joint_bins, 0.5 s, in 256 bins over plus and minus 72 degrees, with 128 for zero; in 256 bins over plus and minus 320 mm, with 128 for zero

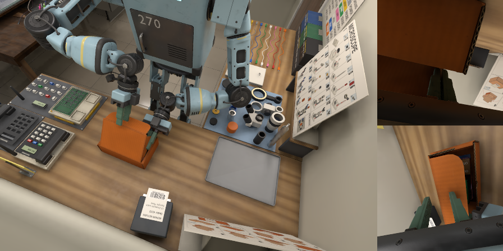R joints 89 14 -96 109 44 -90 7, 448 -3 979, 55 -2 -83, -83 0 -55, 36. L joints 29 26 -65 105 -48 -65 85, 476 101 892, 98 0 -21, 0 100 -2, 2. Torso joints 509. Base. Camera 761 335 1612, -52 -14 -85, -35 93 7

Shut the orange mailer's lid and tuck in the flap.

124 125 136 100 156 138 101 64 128 128 128 128 128 128 128 0 128 128 128 128
